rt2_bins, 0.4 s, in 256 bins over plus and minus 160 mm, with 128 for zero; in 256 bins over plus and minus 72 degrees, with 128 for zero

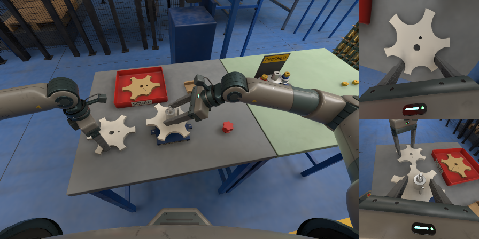R 507 39 970, 13 76 -64, 99 -17 0, 74. L 451 331 875, 0 0 -100, -76 -65 0, 105. Base. Head 0 53. Camera 129 1 1438, 60 0 -80, 0 -100 0

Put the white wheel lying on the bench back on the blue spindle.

0 127 120 165 125 128 133 108 129 116 185 128 128 128 66 128 128 128 128 128
